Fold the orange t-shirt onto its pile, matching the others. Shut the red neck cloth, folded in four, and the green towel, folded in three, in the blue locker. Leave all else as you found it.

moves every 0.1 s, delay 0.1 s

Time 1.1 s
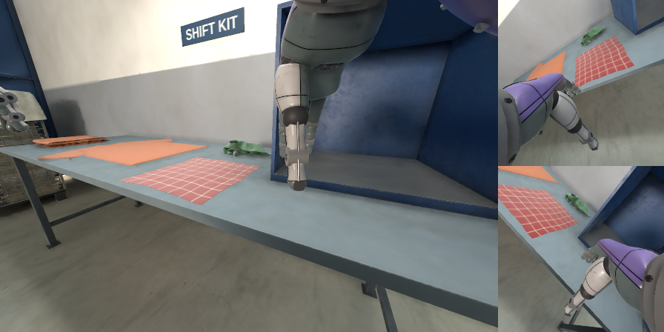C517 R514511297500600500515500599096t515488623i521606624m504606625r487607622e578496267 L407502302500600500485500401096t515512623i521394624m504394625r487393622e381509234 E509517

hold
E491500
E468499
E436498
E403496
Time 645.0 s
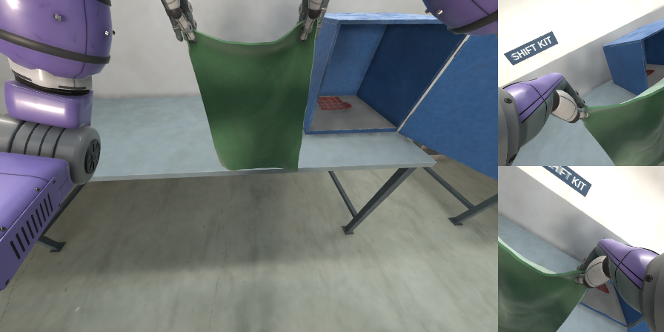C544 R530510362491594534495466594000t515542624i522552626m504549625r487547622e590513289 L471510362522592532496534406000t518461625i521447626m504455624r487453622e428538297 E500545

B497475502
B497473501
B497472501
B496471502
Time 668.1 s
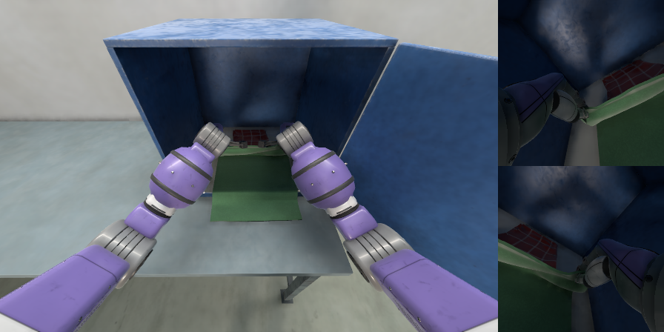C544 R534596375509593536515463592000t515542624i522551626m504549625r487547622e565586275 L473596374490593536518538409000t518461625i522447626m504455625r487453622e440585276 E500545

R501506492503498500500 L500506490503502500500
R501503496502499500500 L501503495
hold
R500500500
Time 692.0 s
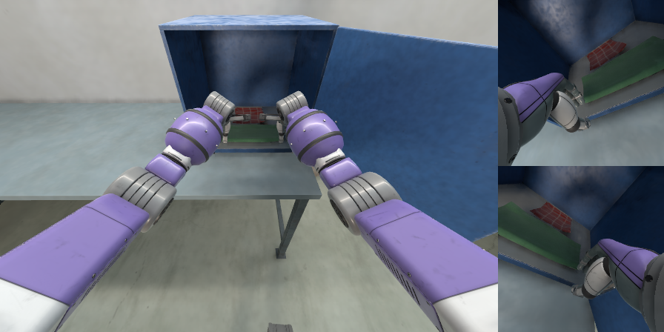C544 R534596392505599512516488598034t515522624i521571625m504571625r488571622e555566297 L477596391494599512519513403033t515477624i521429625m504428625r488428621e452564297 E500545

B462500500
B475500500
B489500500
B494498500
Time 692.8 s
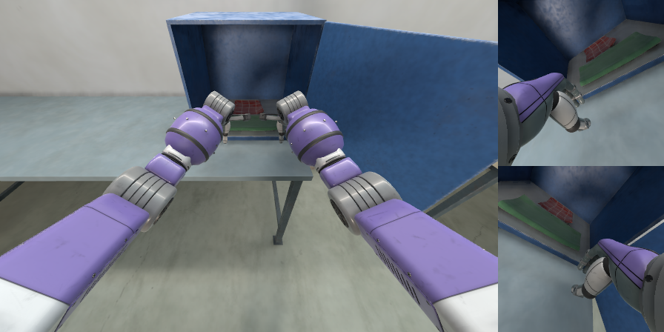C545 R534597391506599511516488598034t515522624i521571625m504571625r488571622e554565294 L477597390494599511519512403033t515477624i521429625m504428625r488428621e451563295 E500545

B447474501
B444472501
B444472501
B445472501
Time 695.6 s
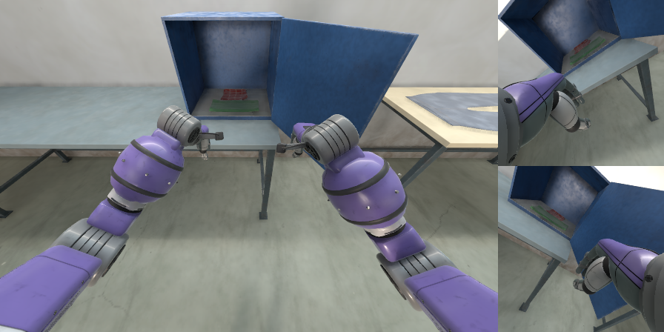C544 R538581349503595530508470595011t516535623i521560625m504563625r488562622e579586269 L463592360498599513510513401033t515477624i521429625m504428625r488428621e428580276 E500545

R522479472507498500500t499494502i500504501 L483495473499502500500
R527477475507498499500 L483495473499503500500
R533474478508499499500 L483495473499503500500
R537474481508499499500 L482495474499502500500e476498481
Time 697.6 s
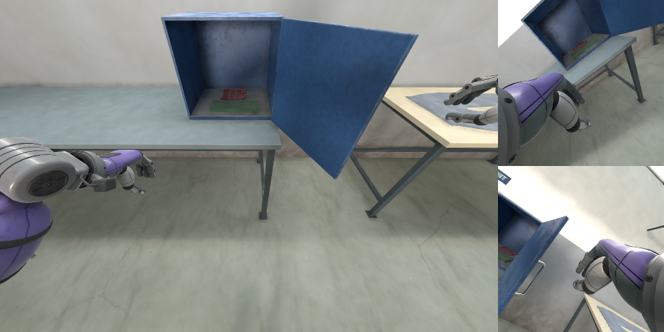C544 R614539337499564577499423564015t515532624i521562625m504562625r488562622e614574227 L432584320501599512494512401033t515477624i521429625m504428625r488428621e393576237 E500545

R500500500500500500500
hold
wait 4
R499500501
hold
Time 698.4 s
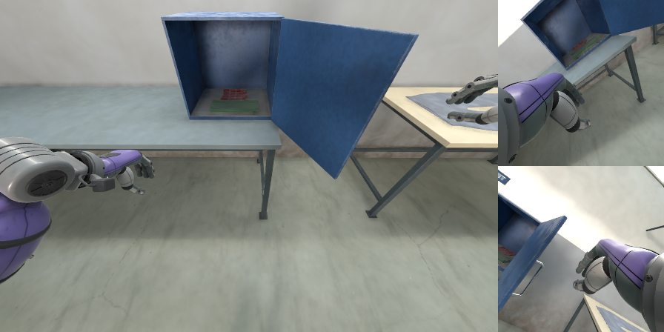C544 R615539337499564577499423564015t515532624i521562625m504562625r488562622e614574227 L432584320501599512494512401033t515477624i521429625m504428625r488428621e393576236 E500545

hold
hold
R499499507500498500500
R498498515500495500500
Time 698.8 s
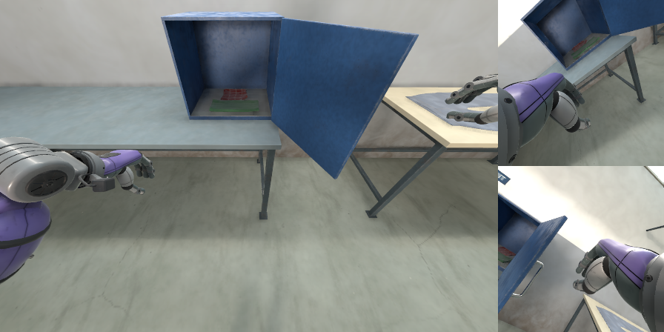C544 R614539337499564577499423564015t515532624i521562625m504562625r488562622e614574228 L432584320501599512494512401033t515477624i521429625m504428625r488428621e393576236 E500545

R496497524501493500500 L500500500
R494496529501491501500
R493496530501491501500
R493495529501491500500e504484524
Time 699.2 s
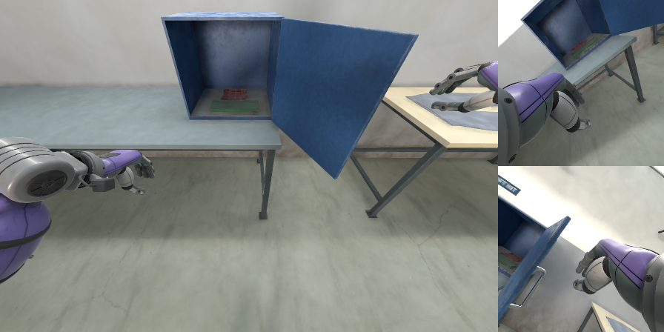C544 R612538348490564576492423563015t515532624i521562625m504562625r488562622e618567233 L432584320501599512494512401033t515477624i521429625m504428625r488428621e392576236 E500545

R492495527502490500500
R491495527502490500500
R491496526501490500500
R490495524501490500500
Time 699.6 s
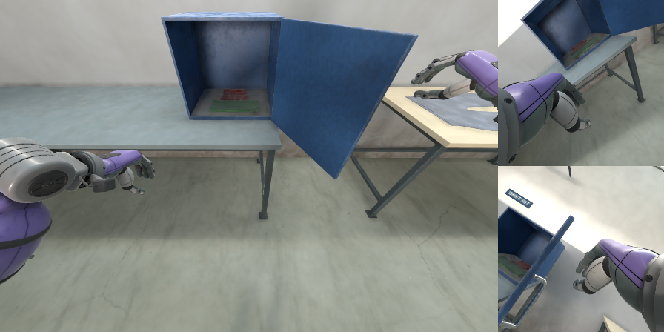C544 R608536360479563575483422560015t515532624i521562625m504562625r488562622e618562245 L432584320501599512494512401033t515477624i521429625m504428625r488428621e393576236 E500545

R488495522501490501500
R485495520501489501500
R481495517501488500500
R478495514500489500500
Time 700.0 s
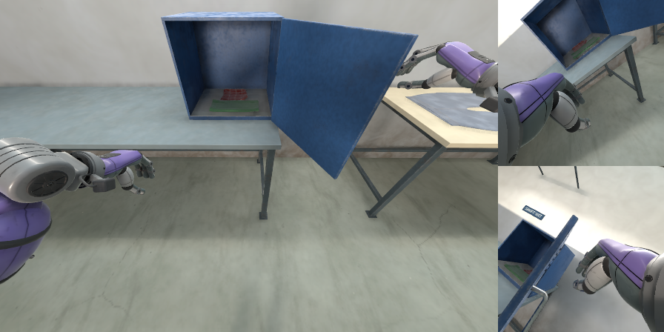C544 R602534369466562571474421556015t515532624i521562625m504562625r488562622e613560259 L432584320501599512494512401033t515477624i521429625m504428625r488428621e393576236 E500545

R480495510500491500500
R485497506500493500500
R493499502
hold
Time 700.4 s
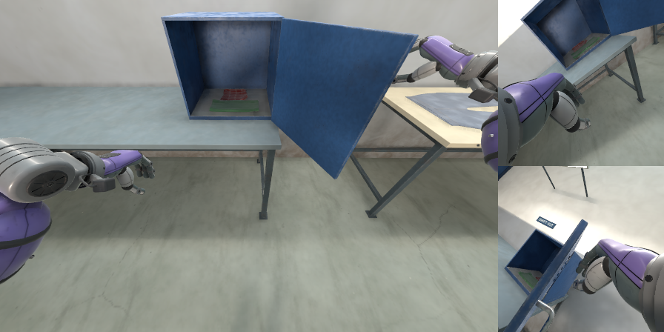C544 R594532373457562566467421552015t515532624i521562625m504562625r488562622e608558268 L432584320501599512494512401033t515477624i521429625m504428625r488428621e393576236 E500545

R500499500
hold
R499500500
R496501498
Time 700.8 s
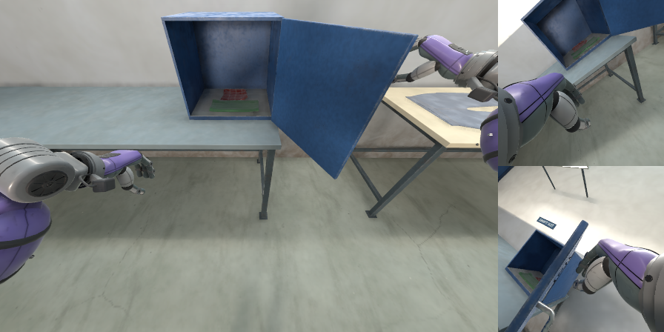C544 R593532373458562566467421552015t515532624i521562625m504562625r488562622e608558268 L432584320501599512494512401033t515477624i521429625m504428625r488428621e393576236 E500545

R493500496
R488499495
R484500494
R482500493
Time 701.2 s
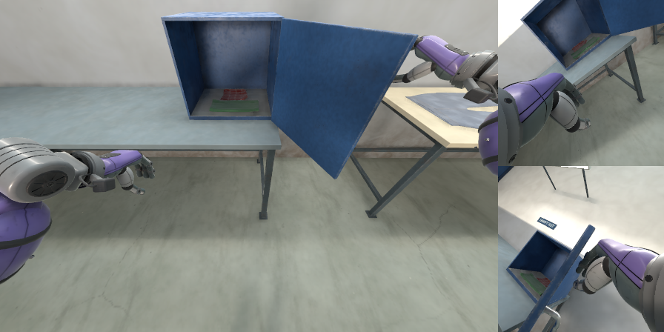C544 R589532371458562566467421552015t515532624i521562625m504562625r488562622e608559267 L432584320501599512494512401033t515477624i521429625m504428625r488428621e393576236 E500545

R482500493
R481500493
R481500493
R481500493
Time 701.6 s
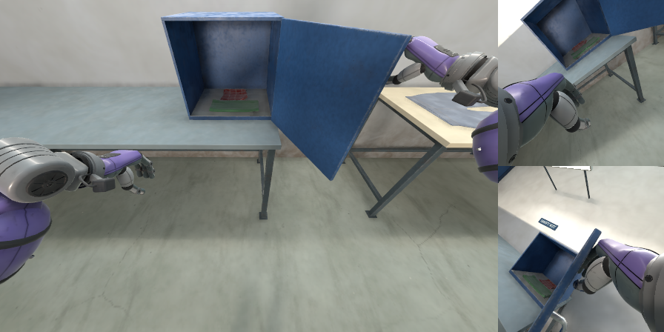C544 R581532368458562566467421552015t515532624i521562625m504562625r488562622e609562264 L432584320501599512494512401033t515477624i521429625m504428625r488428621e392576236 E500545

R482500494e504501494
R481500494
R481500494
R481500494
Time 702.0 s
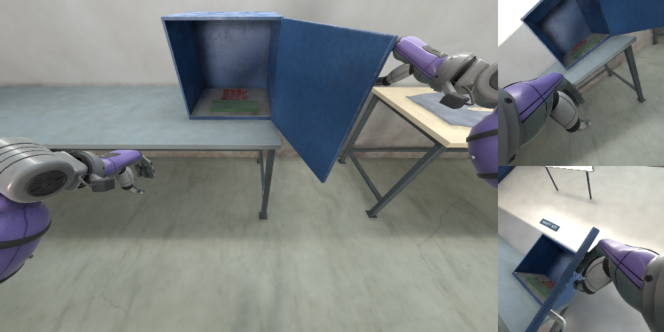C544 R573532365458562566467421552015t515532624i521562625m504562625r488562622e610562261 L432584320501599512494512401033t515477624i521429625m504428625r488428621e392576236 E500545

R482500494
R481500494i501501501
R481500494
R485500496
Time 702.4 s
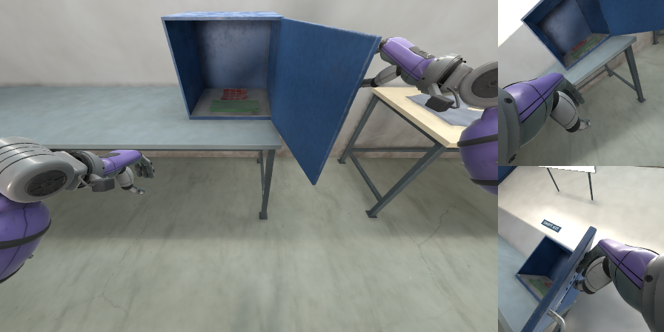C544 R565532363458562566467421552015t515532624i521563626m504562625r488562622e610563260 L432584320501599512494512401033t515477624i521429625m504428625r488428621e392576236 E500545

R489500497
hold
Ri500499499
hold
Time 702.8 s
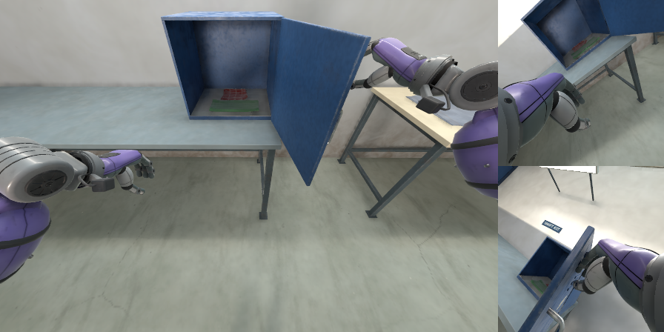C544 R562532362458562566467421552015t515532624i522562626m504562625r488562622e610564261 L432584320501599512494512401033t515477624i521429625m504428625r488428621e392576236 E500545

Ri499500499
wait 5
R494500499
R486500497
R477500495
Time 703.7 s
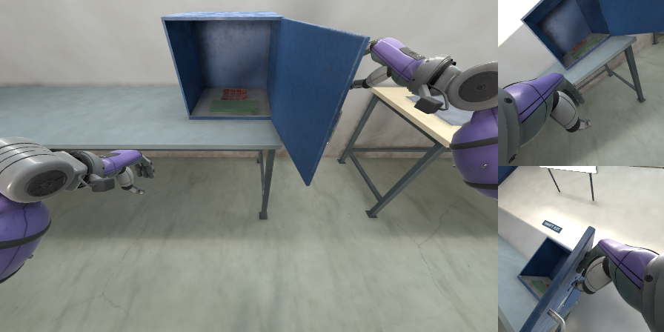C544 R560532361458562566467421552015t515532624i521562625m504562625r488562622e610564261 L432584320501599512494512401033t515477624i521429625m504428625r488428621e392576236 E500545

R471500495501501500500i501500501
R468500496
R469500496
R469500497
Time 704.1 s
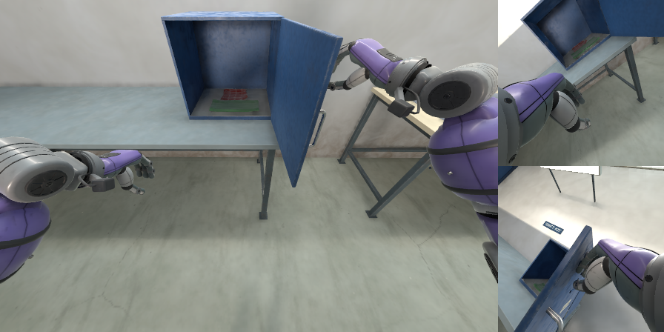C544 R548532359458561567468421552015t515532624i521562626m504562625r488562622e606567263 L432584320501599512494512401033t515477624i521429625m504428625r488428621e393576236 E500545

R468500498500501499500
R468500499
R469500499500501500500
R468500500
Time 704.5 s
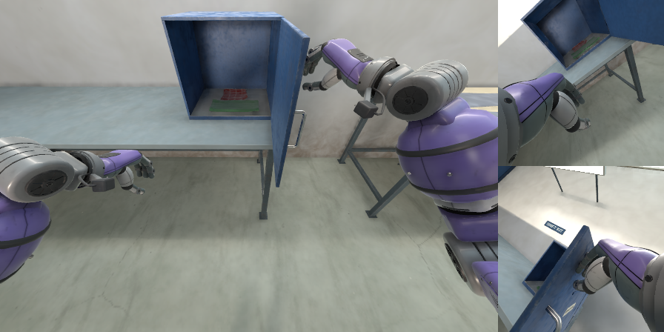C544 R534532359460561568468421552015t515532624i521562626m504562625r488562622e599570270 L432584320501599512494512401033t515477624i521429625m504428625r488428621e392576236 E500545

R468500502500501500500
R468500503500501500500
R468500504500502500500
R469500505i499501500
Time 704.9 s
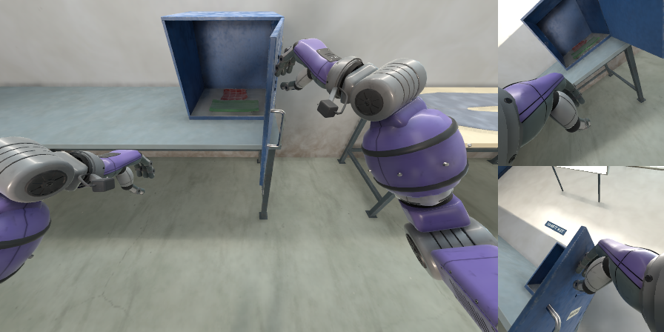C544 R520532360461561568469421553015t515532624i521562626m504562625r488562622e588573276 L432584320501599512494512401033t515477624i521429625m504428625r488428621e392576236 E500545

R470500506500501500500i499501499
R470500507500501500500
R470501509500501500500
R470500510500501500500
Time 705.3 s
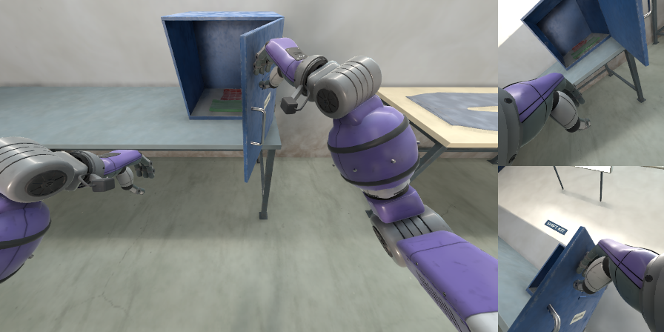C544 R507532362462562569470421554015t515532624i520562625m504562625r488562622e576575282 L432584320501599512494512401033t515477624i521429625m504428625r488428621e392576236 E500545

R470500511500502500500i501501501
R471500512i501501501e475495509
R471501513500501500500e485489511
R473500514501501500500e492483513
